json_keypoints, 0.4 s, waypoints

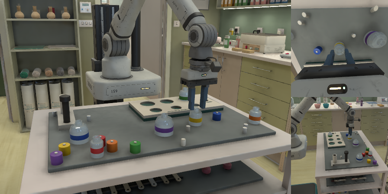R 621 123 79, 0 -1 -100, 4 -100 1, 34. Base. Camera 1320 -330 351, -89 35 -29, 36 93 1
{"arm": {"points": [621.2, 124.2, 198.9, 619.5, 150.1, 78.7, 621.8, 96.6, 79.1]}, "base": [0.0, 0.0, 0.000]}

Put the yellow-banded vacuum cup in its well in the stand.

{"arm": {"points": [619.1, 124.4, 193.6, 617.4, 150.2, 73.4, 619.7, 96.7, 73.8]}}
